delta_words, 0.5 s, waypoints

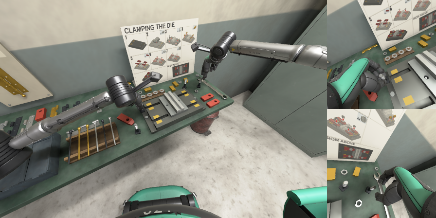R 233 342 541, 0 100 0, 24 0 97, 30, tips 15 24 124, 23 69 125, 7 69 125, -10 40 66, -22 39 60. L -99 368 326, 22 97 11, 50 -2 -87, 0, tips 15 -37 124, 24 -56 125, 6 -44 123, -10 -43 56, -22 -41 51. Base. Camera 427, 1 76 65, 100 -1 0

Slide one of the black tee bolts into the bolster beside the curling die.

R right 0 close 1t500500500i500499500m500500500r500500500l500500500 L right 10 away 5t501489496i498509497m500502499r500500500l500500500 B500500500
